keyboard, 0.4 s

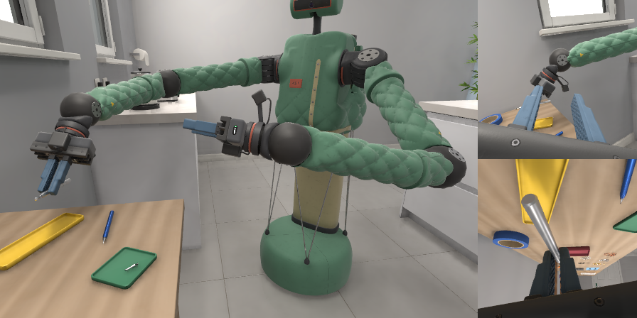R -398 231 519, -4 67 -74, 98 19 12, 9. L -99 118 582, -96 -12 27, 20 40 89, 40. Camera 348, 0 31 95, 100 1 0

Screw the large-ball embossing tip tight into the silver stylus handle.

R> a19 f23 s17 i5 e13 l8 x9 L> d1
